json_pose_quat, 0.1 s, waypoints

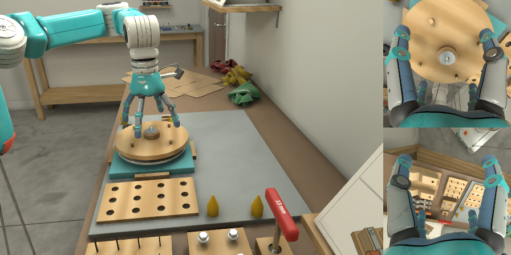R 404 -110 321, 0 0 -100, 0 100 0, 126, tips 0 -73 123, 72 0 123, 0 72 123, -72 0 123. L 364 382 113, 0 0 -100, 99 15 0, 124, tips 0 69 124, 75 0 122, 0 -68 124, -75 0 123. Base. Camera 732 -188 425, -37 82 -45, 92 40 -2
{"right": {"position": [0.404, -0.110, 0.321], "rotation": [0.001, 0.000, -1.000, 0.000], "gripper": 0.126, "thumb": [0.000, -0.073, 0.123], "index": [0.072, 0.000, 0.123], "middle": [0.000, 0.072, 0.123], "ring": [-0.072, 0.000, 0.123]}, "left": {"position": [0.364, 0.382, 0.113], "rotation": [0.000, 0.653, 0.758, 0.003], "gripper": 0.124, "thumb": [0.000, 0.069, 0.124], "index": [0.075, 0.000, 0.122], "middle": [0.000, -0.068, 0.124], "ring": [-0.075, 0.000, 0.123]}, "base": [0.000, 0.000, 0.000]}

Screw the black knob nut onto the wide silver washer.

{"left": {"position": [0.363, 0.382, 0.113], "rotation": [0.001, 0.654, 0.757, 0.003], "gripper": 0.126, "thumb": [0.000, 0.072, 0.123], "index": [0.073, 0.000, 0.123], "middle": [0.000, -0.073, 0.123], "ring": [-0.073, 0.000, 0.124]}, "base": [-0.001, 0.000, 0.001]}
